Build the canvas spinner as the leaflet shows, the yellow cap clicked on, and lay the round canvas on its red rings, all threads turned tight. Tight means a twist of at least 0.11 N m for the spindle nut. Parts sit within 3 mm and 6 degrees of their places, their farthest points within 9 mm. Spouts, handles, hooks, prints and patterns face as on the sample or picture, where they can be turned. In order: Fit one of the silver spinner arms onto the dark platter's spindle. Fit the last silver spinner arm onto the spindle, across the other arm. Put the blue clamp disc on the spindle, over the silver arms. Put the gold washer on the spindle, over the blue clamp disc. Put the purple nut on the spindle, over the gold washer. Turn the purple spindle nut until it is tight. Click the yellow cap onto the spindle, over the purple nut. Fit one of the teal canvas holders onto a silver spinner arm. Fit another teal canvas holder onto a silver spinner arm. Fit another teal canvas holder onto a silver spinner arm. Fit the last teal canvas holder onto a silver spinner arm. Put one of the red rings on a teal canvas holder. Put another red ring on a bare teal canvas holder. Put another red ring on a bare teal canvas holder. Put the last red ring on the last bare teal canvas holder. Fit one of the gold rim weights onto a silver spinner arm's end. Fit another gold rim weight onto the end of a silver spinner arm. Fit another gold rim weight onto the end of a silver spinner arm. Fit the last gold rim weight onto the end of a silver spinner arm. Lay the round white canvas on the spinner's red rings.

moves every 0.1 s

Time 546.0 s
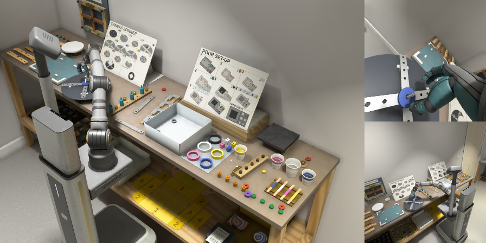C537 R345817778500600500424500565054t513506605i520573606m505573605e386778688

hold
hold
hold
hold
B501496500
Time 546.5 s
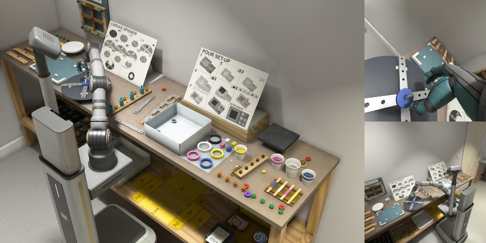C537 R345815778500600500424500566054t513506605i520573606m505573605e386779688

B502488500
R502499499500500500500 B503479500
B504471500
B505464500
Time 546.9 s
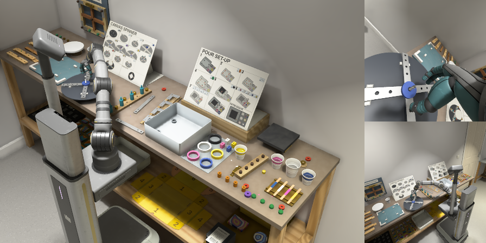C537 R352815774500600500424500566054t513506605i520573606m505573605e393779684

B506456500
B507449500
B508444500
B509439500
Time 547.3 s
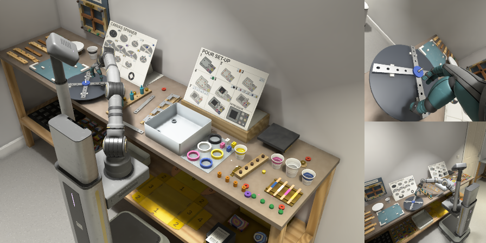C537 R369815763500600500424500566054t513506605i520573606m505573605e411779672

B510435500
B510432499
B510430499
B510429500
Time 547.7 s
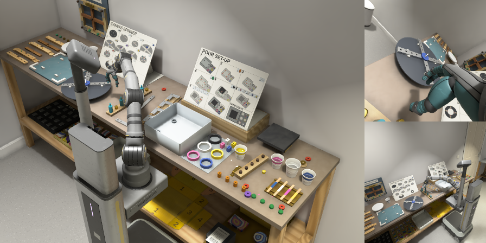C537 R394815747500600500425500566054t513506605i520573606m505573605e435779657

B510429500
B510430500
B510432500
B510436500
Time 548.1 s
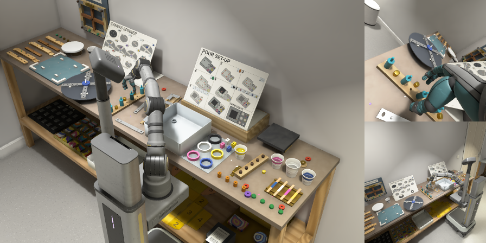C537 R420815731500600500425500566054t513506605i520573606m505573605e460779641

B509440500
B508445500
B507451500
B506458500
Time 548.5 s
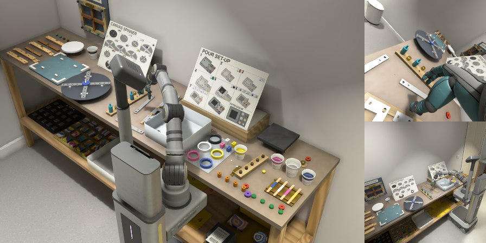C537 R438815719500600500425500566054t513506605i520573606m505573605e481779628

B505465500
B504473500
B502482500
B501491500
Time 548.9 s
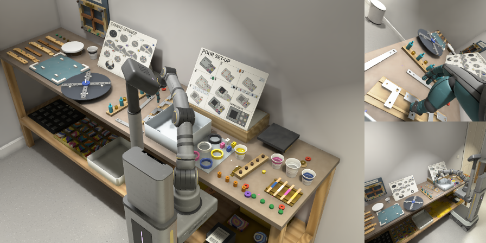C537 R451815711500600500425500566054t513506605i520573606m505573605e491779621

hold
hold
hold
hold
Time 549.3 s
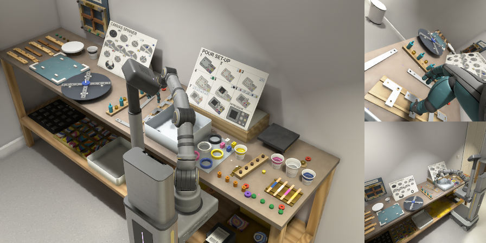C537 R451815711500600500425500566054t513506605i520573606m505573605e492779621

hold
Rt500498500i499502500m500496499
Rt500493500i497508500m499482492
Rt500488500i495513500m499470477
Rt500486499i494513498m500471467
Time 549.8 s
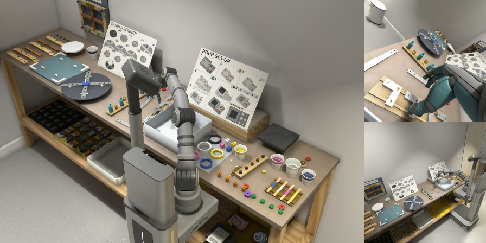C537 R451815711500600500425500566056t513499605i517581606m505553595e492779621

Rm500483468
Rm501494483
Rm501499492
Rm500500496
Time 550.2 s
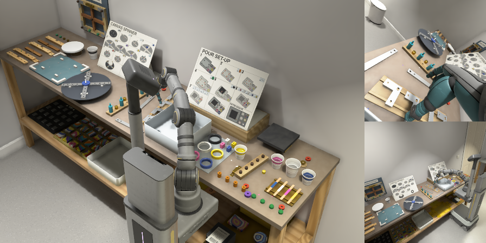C537 R451815711500600500425500566060t513490603i513589604m505537565e492779621

Rm500500497
R504499497500502500500t500507501i500492501
R514500491500506500500t501511498i500486494
R526501482500512500500t500514492i500485489
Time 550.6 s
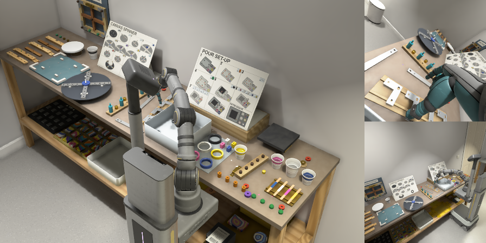C537 R452815710500600500426500568049t513496604i513579604m505537562e492777619

R538503474500517500500t500512487i500489487
R544503469500520500500t500510489i501491493
R547503468500522500500t500510493i500497497
R547504467500522500500t500506497i500497499
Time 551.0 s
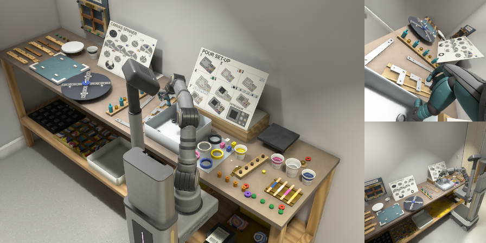C537 R467816700500600501444499583027t513511591i514566592m505537562e496766602

R547504467499522500500t500504499i500496500
R547504467499522500500i500496499
R547504467499522500500t500498500i500499500
R547504467499522500500t500499500i500498500
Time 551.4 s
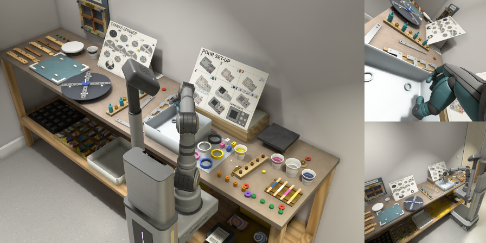C537 R484818688500600500470499595023t513515590i514563591m505537562e495761586

R547503467499522500500t500507499i501492498m500500498
R547503468500522499500t500502500i500499500m501500500
R547504468500521499500t500499500m500500501
R547504468499521500500t500498500i499504501m500500501
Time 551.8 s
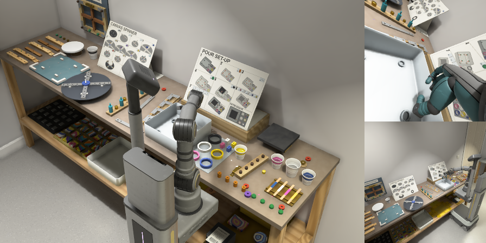C537 R499819678500600501494499600018t513517590i514560591m506537562e492760574

R547504468499522500500
R548504468499522500500
R548504469500522499500
R549504470500522500500
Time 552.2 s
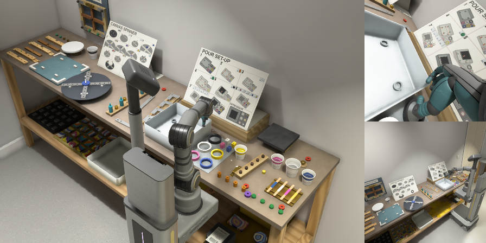C537 R519821665500600500525500597021t513516590i514562591m505537562e488760567

R549503472500522500500
R549503472499522500500
R549504473499522499500
R550504474499522499500
